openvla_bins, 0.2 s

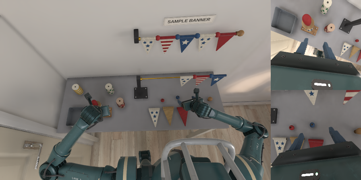R 327 64 939, -7 -17 98, 96 -27 2, 86. L -181 114 783, -2 8 100, 98 -21 4, 52. Base. Camera 990, -5 -42 -91

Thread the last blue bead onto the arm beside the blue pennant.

116 126 154 119 127 135 200 128 128 128 128 128 128 120 128 128 128
